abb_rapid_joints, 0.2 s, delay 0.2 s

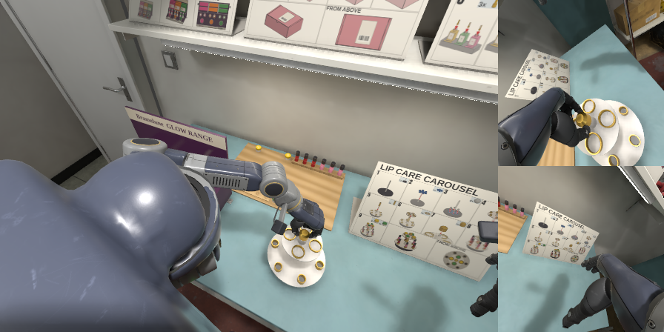R joints -32 43 20 113 -23 -115 -5, 480 -116 376, 0 0 -100, 100 0 0, 96, tips 15 -12 123, 21 106 124, 4 106 125, -13 107 122, -28 104 102. L joints 78 69 -110 113 69 -45 -12, 398 190 195, -1 1 -100, -65 76 2, 12, tips 15 -29 124, 15 -67 126, 6 -44 65, -10 -41 57, -22 -41 52. Torso joints 745. Base. Head 51 46. Camera 86 64 788, 44 54 -72, 77 -63 0
T_ROB_R: MoveAbsJ [-32.1,42.9,19.8,113.3,-23.3,-114.6,-4.5], vmax, fine, tool0;
T_ROB_R: g_MoveTo 96.0;
T_ROB_R: Set_thumb [15.0,-12.0,123.1];
T_ROB_R: Set_index [21.1,105.6,124.2];
T_ROB_R: Set_middle [4.0,106.3,125.3];
T_ROB_R: Set_ring [-12.5,106.7,121.6];
T_ROB_R: Set_little [-28.1,104.4,102.2];
T_ROB_L: MoveAbsJ [77.8,69.0,-110.4,112.7,69.4,-45.0,-12.3], vmax, fine, tool0;
T_ROB_L: g_MoveTo 11.8;
T_ROB_L: Set_thumb [14.9,-28.6,123.9];
T_ROB_L: Set_index [14.6,-67.1,125.6];
T_ROB_L: Set_middle [6.4,-43.8,64.6];
T_ROB_L: Set_ring [-10.0,-41.5,57.0];
T_ROB_L: Set_little [-21.6,-40.8,51.9];
Set_torso [744.9];
Set_base [0.0,0.0,0.0];
Set_head [50.6,45.6];

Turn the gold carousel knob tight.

T_ROB_R: MoveAbsJ [-32.1,42.8,19.8,113.4,-23.3,-114.6,-4.5], vmax, fine, tool0;
T_ROB_L: MoveAbsJ [66.5,70.6,-103.0,95.6,103.9,-63.1,-70.1], vmax, fine, tool0;
T_ROB_L: g_MoveTo 0.0;
T_ROB_L: Set_thumb [16.9,-44.1,119.4];
T_ROB_L: Set_index [18.2,-47.8,120.4];
T_ROB_L: Set_middle [6.4,-44.8,62.8];
T_ROB_L: Set_ring [-10.0,-42.1,56.3];
T_ROB_L: Set_little [-21.2,-40.9,51.8];
Set_base [-0.1,0.0,0.0];
